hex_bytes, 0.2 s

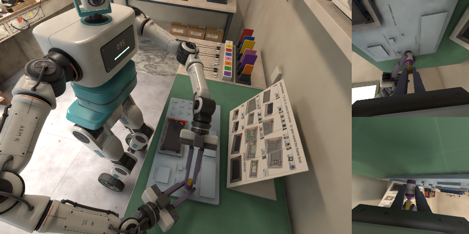R 89 666 223, 72 36 59, -63 0 78, 29. L 90 608 229, -15 65 -74, 98 0 -19, 16. Base. Camera 1505, 5 77 64, 100 -6 0

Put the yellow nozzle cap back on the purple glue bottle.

800800800800800800CB58017FF8087EF8CE7F0ECA800800800
